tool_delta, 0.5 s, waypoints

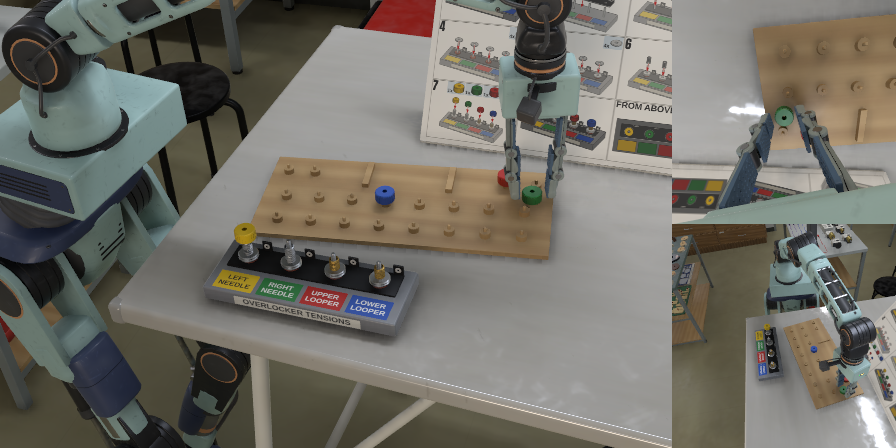R 203 830 1084, 0 100 0, -100 0 4, 35. Base. Camera 870, -5 63 77, 100 8 0

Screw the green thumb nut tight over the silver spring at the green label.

R500500506500500500500 B500500500
